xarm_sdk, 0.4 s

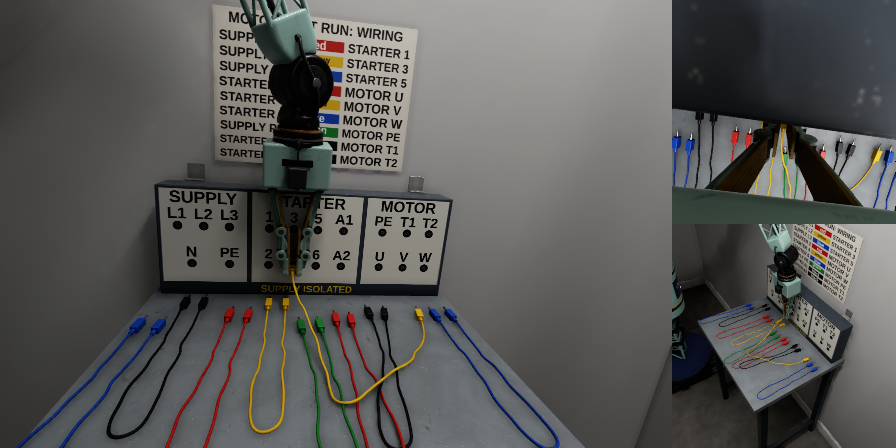R 747 -362 89, 10 4 -99, 42 -91 0, 12. Base. Camera 156 -617 337, 93 27 -24, 29 -95 7
arm.set_servo_cartesian([747.0, -361.7, 89.0, 180.0, -6.0, 24.5])
arm.set_gripper_position(57)
base.move(0.0, 0.0, 0.0)

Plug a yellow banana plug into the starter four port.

arm.set_servo_cartesian([750.1, -360.4, 88.0, 180.0, -7.0, 24.4])
arm.set_gripper_position(0)
base.move(0.1, 0.0, 0.0)
